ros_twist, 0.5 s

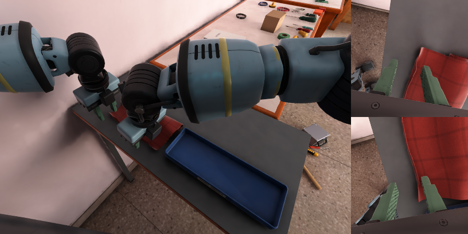R 445 141 49, 11 21 -97, 86 -50 -1, 39. L 526 280 50, 6 12 -99, 87 -50 -1, 39. Base. Head 8 50. Camera 212 11 441, 64 9 -77, 14 -99 0

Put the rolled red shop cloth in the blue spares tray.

right_twist: {linear: {x: 0.127, y: -0.106, z: 0.024}, angular: {x: -0.33, y: 0.20, z: 0.01}}
right_gripper: {position: 0.066}
left_twist: {linear: {x: 0.155, y: -0.059, z: 0.024}, angular: {x: -0.17, y: 0.11, z: 0.00}}
left_gripper: {position: 0.066}
cmd_vel: {linear: {x: 0.000, y: 0.000}, angular: {z: 0.000}}
head: {pan: 0.00, tilt: 0.00}
